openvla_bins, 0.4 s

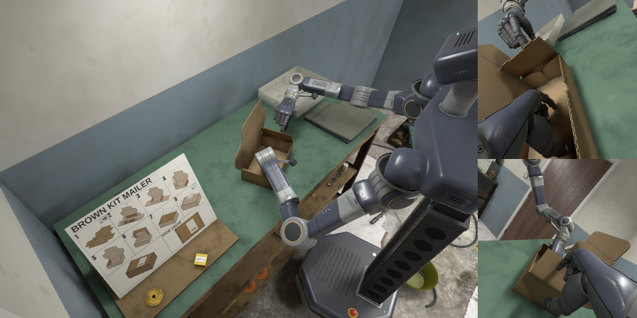R 206 -135 1330, -18 91 37, -36 29 -89, 38, tips 15 10 124, 15 83 126, 6 44 74, -10 40 66, -22 39 60. L 136 54 1293, 1 67 74, -15 73 -66, 46, tips 15 -6 124, 14 -89 125, 7 -44 71, -10 -40 63, -21 -40 57. Base. Camera 1840, -1 -67 -74

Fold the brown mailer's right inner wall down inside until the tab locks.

116 164 128 143 134 124 55 128 139 127 128 118 127 128 128 126 128 128 126 129 128 126 128 128 128 128 128 128 76 128 132 128 128 124 128 128 128 125 128 128 126 128 127 126 128 128 128
